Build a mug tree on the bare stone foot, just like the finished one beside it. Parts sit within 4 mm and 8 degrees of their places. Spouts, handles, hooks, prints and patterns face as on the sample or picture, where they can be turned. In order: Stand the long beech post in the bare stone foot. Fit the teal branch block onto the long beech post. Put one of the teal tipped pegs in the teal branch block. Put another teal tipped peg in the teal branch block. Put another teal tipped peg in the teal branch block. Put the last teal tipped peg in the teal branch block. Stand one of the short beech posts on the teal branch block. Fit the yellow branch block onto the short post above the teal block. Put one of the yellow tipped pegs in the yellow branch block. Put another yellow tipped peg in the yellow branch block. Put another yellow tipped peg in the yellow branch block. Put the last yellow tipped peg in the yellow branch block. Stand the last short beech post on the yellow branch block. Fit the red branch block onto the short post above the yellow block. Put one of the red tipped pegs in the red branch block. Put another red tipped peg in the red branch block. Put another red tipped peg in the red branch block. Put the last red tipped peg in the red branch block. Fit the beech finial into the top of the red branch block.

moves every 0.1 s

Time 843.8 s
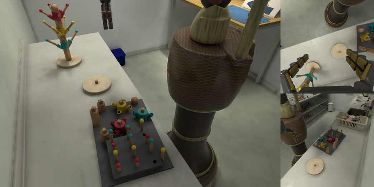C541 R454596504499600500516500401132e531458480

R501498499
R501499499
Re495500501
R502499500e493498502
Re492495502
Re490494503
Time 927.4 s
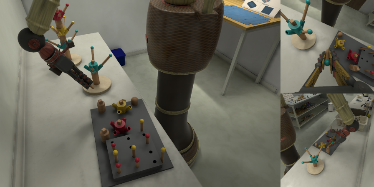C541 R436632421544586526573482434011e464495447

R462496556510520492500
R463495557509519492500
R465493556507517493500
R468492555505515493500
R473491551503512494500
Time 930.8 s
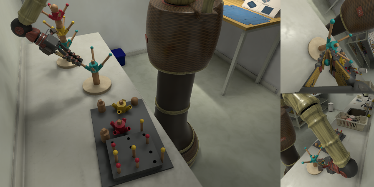C541 R415632466570570511571433479011e443513481

R503501501456458492500
R503500501456459493500
R503499501456459493500
R503499501455459493500
R503499502455459493500
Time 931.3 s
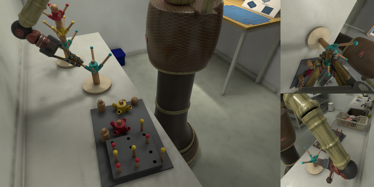C541 R416633466573568510538447576011e443516481

R502499502461465494500
R502499502491492499500
R502499503523523504500
R502500503541539506500
R502500503544542506500
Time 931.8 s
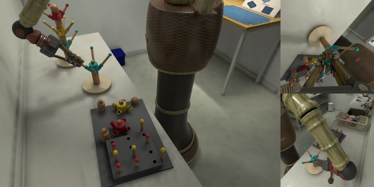C541 R416633466573568509540448575011e443516482

R502500502545541506500
R502499502542538506500
R502499502527525503500
hold
hold
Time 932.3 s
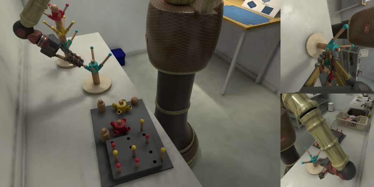C541 R416634466573568509568427509011e443515482

R501498501500500501500
hold
hold
R503500501482483498500
R504501501464466495500
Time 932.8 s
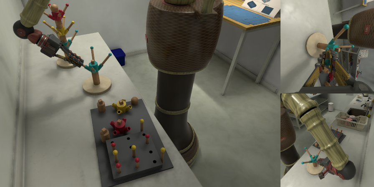C541 R417634466572569509566428521011e443515481

R506502501456458494500
R506502501456457494500
R506501501455458494500
R505500501461464494500
R504500501491493499500
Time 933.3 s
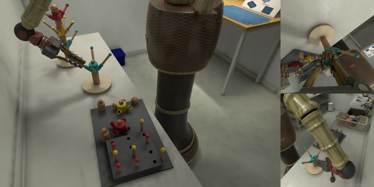C541 R418635466573567511513471595011e443517481

R503500502520520503500
R503500502523523503500
hold
hold
hold
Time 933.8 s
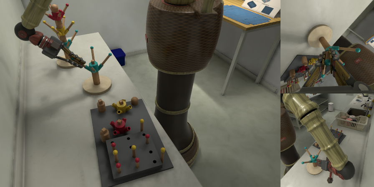C541 R418635466573568509532454583011e443516481

R503498501501501502500
R503497501501501503500
R503495501500500503500
R503495501499500502518
R502495501
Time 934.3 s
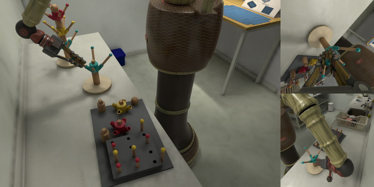C541 R419634466570571509534455583011e444512481

hold
hold
hold
hold
R500498502
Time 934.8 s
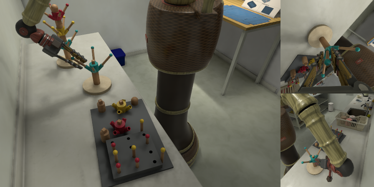C541 R419634466571570509534455583029e444511481

R496493501
R491488500
R486482499
R482479499
R480477499
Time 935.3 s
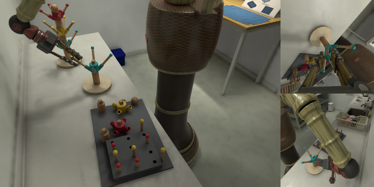C541 R413628465570570509534455583029e443511482

R481477498500500500506
R482476495500501501500
R486477490501501502500
R494478478503501505500
R504481465506501509500
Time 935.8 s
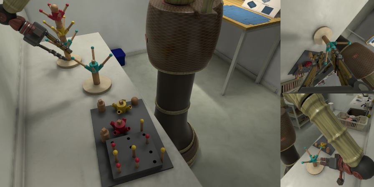C541 R404617460568572509537455581032e443509479

R514486459506502512500
R522493460506502514500
R527500464505503516500
R529504467503504518500
R532509471502505518500
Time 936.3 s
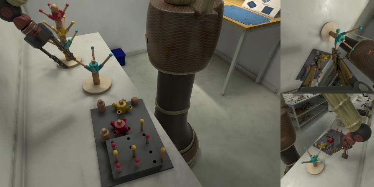C541 R415615439548587514552459575035e456487466

R533511474500506518500
R534515476499506517500
R535517478498507517500
R536520480497507516500
R535521482496506515500
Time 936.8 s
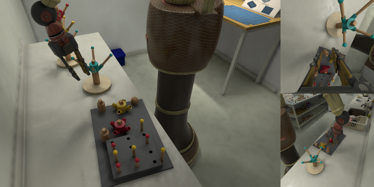C541 R432624426520598509570479568035e472473457

R534523485495505513500
R532525487495505512500
R529528489495505509500
R526530490496504507500
R516526494
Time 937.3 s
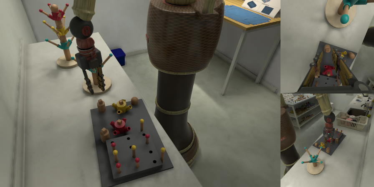C541 R448639419502600500578498562035e481475450

R508518498
R501508501499500500500
R501503502
hold
hold
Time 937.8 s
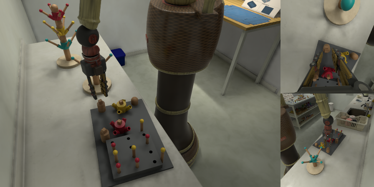C541 R450645418501600499579500562035e481479448

hold
hold
hold
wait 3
R501498502
hold
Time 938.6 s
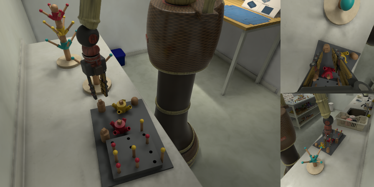C541 R450645418501600499579500562035e481479448

hold
R500498501
hold
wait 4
R501503501500502501500
R500509501500504501500
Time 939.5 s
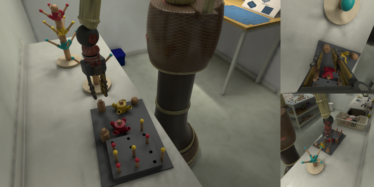C541 R450645418500600499579500561035e480479448

R500517502
R499520501499502501471
R500518502
R500513501
R501506501500501500500
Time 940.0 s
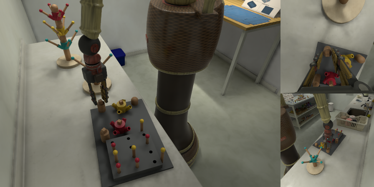C541 R449654418499600499581501558035e478487446

hold
hold
R501498501500500500475
hold
hold
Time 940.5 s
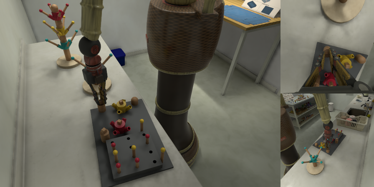C541 R449655418500600499582501558015e478488446

hold
hold
hold
hold
hold
R501491501
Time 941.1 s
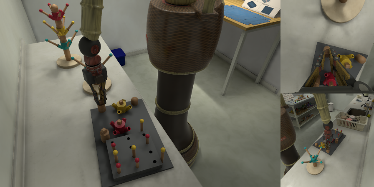C541 R449655418500600499582501558014e478488446

R501483502
R501473503
R502469506500501500500
R503466512500503500500
R505466521500505500500
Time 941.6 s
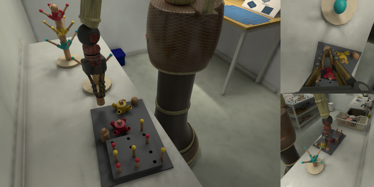C541 R449644420499600499582501557014e481476450

R506464530500507500500
R506462536500509499500e503467524
R505463540500511499500e503467525
R503464540501512500500
R502469540501511500500
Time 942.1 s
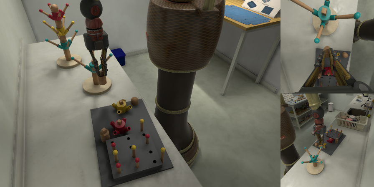C541 R451624438499600498591502541014e484458464

R499470538501511500500
R495472537501511499500
R489474536501510500500
R481477536501510500500
R475480534500509500500
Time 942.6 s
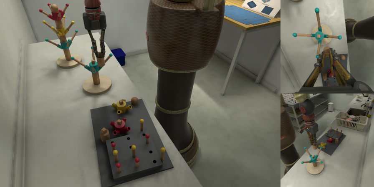C541 R448612455499600499597501526014e487446479

R474486529500507500500
R475491524501505500500
R480495518501503500500
R485497512501502500500
R493498507
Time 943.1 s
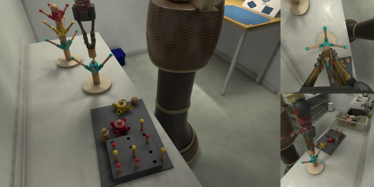C541 R435607468500600499599500515014e483445486

R497498504500501501500
R500498503
hold
hold
hold
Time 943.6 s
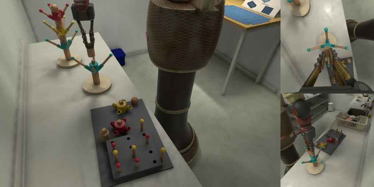C541 R434607469499600499599501514014e482445487

hold
hold
hold
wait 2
R503503502
R504509502499499500500
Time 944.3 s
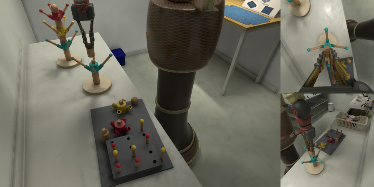C541 R434608469499600499599501515014e482446487

R504512502
R502510502
R501509502
R501508501
R502509501
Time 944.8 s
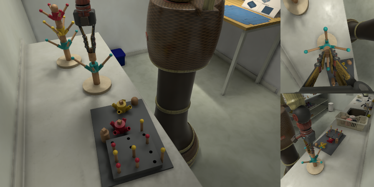C541 R435614469499600498599501515014e479450486

R501509501
R501509501
R501511501
R502510502
R503508502500500500500
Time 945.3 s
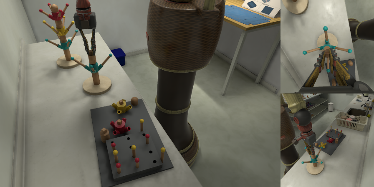C541 R434617469499600498599502515014e477453485

R503506502
hold
R503506502
R503510502
R504515502
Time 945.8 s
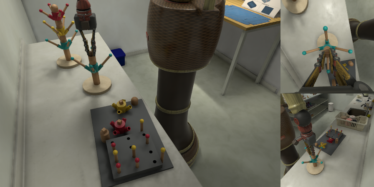C541 R434619469498600498599502515014e476453485

R504518503
R504518503500500499500
R504519503
R504519503501500499500
hold
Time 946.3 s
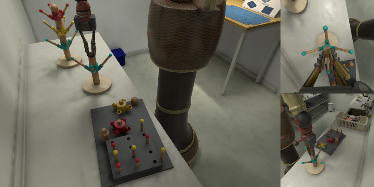C541 R434619469499600498599501515014e475455485

hold
hold
R504513503
R504509502500500500510
R503503502500500500507
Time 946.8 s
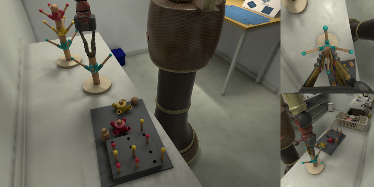C541 R434619469499600499599501515014e475455485

R503499502500500500511
R503498502
hold
hold
R503497502
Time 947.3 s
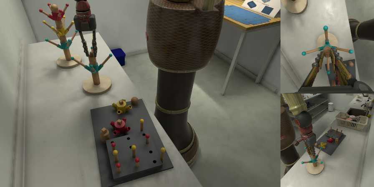C541 R434619469499600499599501515025e476454485

R502491502
R501485501500500500510
R502482499
R505484496
R511487486501498500500
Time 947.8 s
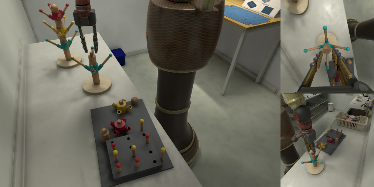C541 R435613468499600499599501515035e479449486

R521493474501496500500
R532498460501493500500
R539502451500490500500
R542510449499488500500
R543520451499486500500
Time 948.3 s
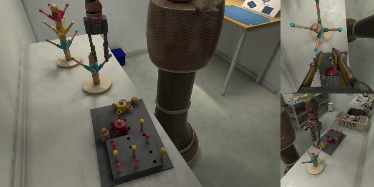C541 R453615445499600500595501531035e488448471

R542532455499486500500
R537540458499486500500
R533541462499487499500
R529537465499489499500
R523535470498492500500
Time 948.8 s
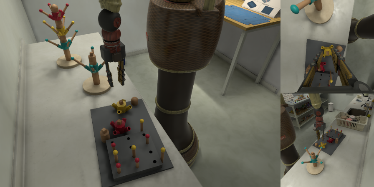C541 R471634423499600501586501551035e493463450

R518535478498494500500
R511529488499496500500
R505520496
R501510500
hold
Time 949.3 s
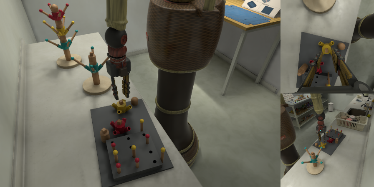C541 R475646419499600500583501555035e493475441

R500499501
R501499501
hold
hold
hold
hold
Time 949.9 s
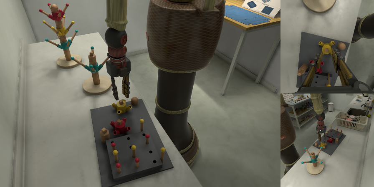C541 R475646418499600500583501555035e493476441

hold
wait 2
R500504501499499500500
R499510501499499499500
R499516502
R498518501499500500471
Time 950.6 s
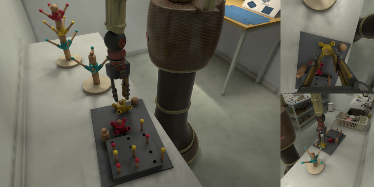C541 R474650418500600499583501556035e491479441

R500517502
R501512501
R502506501500500500500
hold
hold
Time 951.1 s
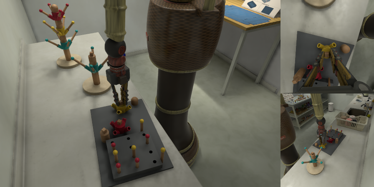C541 R474657418500600499583501556019e490485439

R501498502500500500481
hold
hold
hold
hold
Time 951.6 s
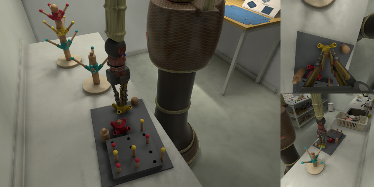C541 R474657419500600499583501556014e490485439

hold
R501491501
R501483501
R500474502
R500468504500501500500
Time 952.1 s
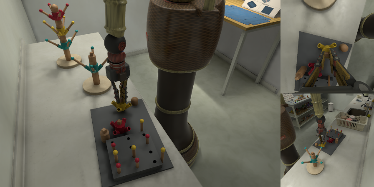C541 R474651419500600499583501556014e491480441

R496460511500503500500
R491456518500505500500
R487458523500506500500
R485461526500507499500
R481458531501509499500
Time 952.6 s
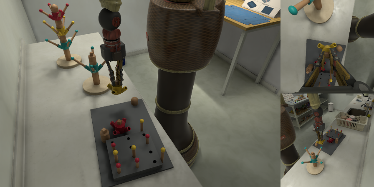C541 R468631427500600498587501549014e492462453

R476452537501512500500
R471450541501514500500
R468451543501514500500
R463455543501513500500
R459460542501512500500
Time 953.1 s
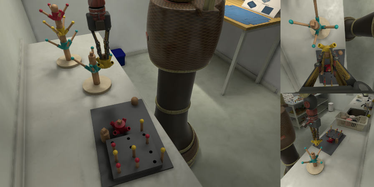C541 R453607447500600498596501528014e492443475

R458468538501510500500
R460476534501508500500
R471486525501505500500
R482492516501503501500
R493496509
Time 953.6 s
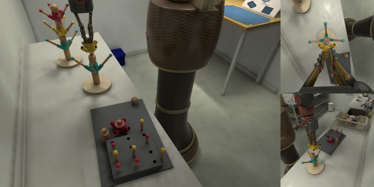C541 R435597462500600498599500516014e489439486

R498497504
hold
hold
R500499502
hold
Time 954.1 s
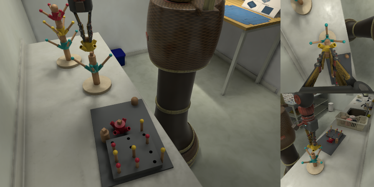C541 R434596463499600499599501515014e489439486

hold
hold
hold
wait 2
R501501508
R501505515
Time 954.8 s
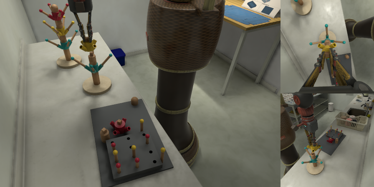C541 R434597464499600499599501515014e489439487

R502509518
R502511515501499501500
R502511510
R501510504
R501509500
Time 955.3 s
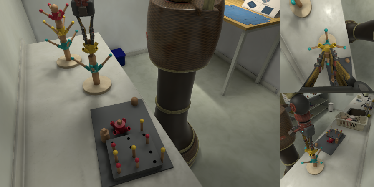C541 R434603470499600500599501516014e486442488

R501510500
R501511501
R501512502
R502510502
hold
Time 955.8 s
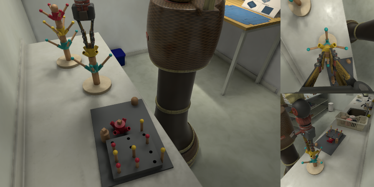C541 R434607469498600499599502516014e483446487

R502504502
hold
R503504502
R503508502
R504512503
R505515503
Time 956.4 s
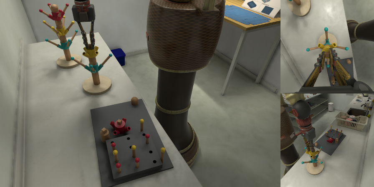C541 R434608469498600499599502516014e482447487

R505518503
hold
hold
R505518502
R505518503500500499500
